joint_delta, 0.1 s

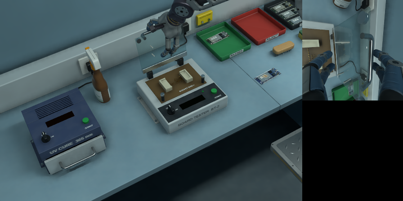R joints -31 29 95 -15 26 40, 884 341 1068, 49 17 -86, 87 0 50, 100, tips 18 -58 147, 18 58 147, -18 57 147, -18 -57 147. Torso joints 435. Camera -192 859 2029, 63 -26 -73, -47 -88 -9

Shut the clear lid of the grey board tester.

R492489518483497524482t500505500i500496500m500496500r500507500
